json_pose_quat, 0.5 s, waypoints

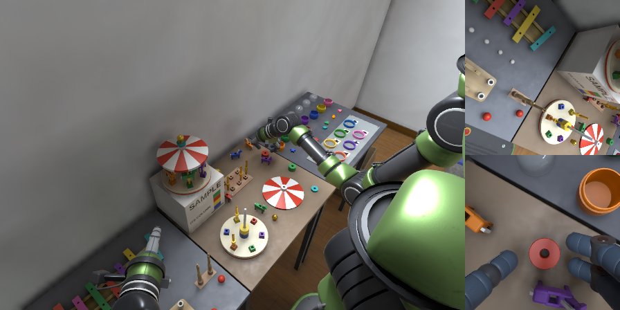R 646 -348 59, 23 -32 -92, -82 -57 0, 40, tips 0 -29 145, 12 28 146, -12 28 146. L 437 367 338, 52 -27 -81, 44 -73 52, 126, tips 0 75 145, 12 -74 147, -12 -74 147. Base. Camera 123 457 934, 48 -53 -70, -75 -67 0
{"right": {"position": [0.646, -0.348, 0.059], "rotation": [0.093, 0.869, -0.453, 0.178], "gripper": 0.040, "thumb": [0.000, -0.029, 0.145], "index": [0.012, 0.028, 0.146], "middle": [-0.012, 0.028, 0.146]}, "left": {"position": [0.437, 0.367, 0.338], "rotation": [0.220, 0.905, 0.293, 0.214], "gripper": 0.126, "thumb": [0.000, 0.075, 0.145], "index": [0.012, -0.074, 0.147], "middle": [-0.012, -0.074, 0.147]}, "base": [0.000, 0.000, 0.000]}

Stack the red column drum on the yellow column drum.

{"right": {"position": [0.647, -0.348, 0.020], "rotation": [0.095, 0.867, -0.453, 0.184]}, "left": {"position": [0.437, 0.367, 0.337]}}
